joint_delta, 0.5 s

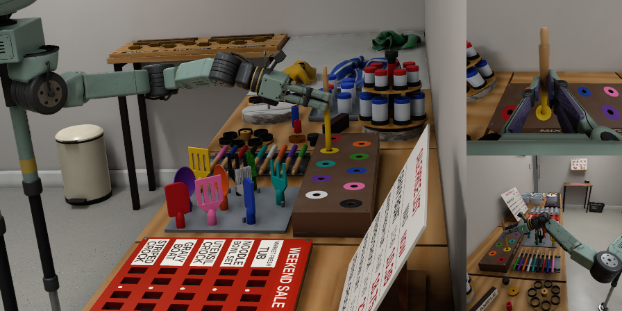R joints -48 82 79 106 153 59 -61, 942 -58 185, 94 -11 -33, -11 -99 0, 13. Torso joints 597. Base. Camera 948 -1878 655, -12 94 -31, 99 10 -8

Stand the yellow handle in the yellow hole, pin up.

R493470534502551481478488 T499
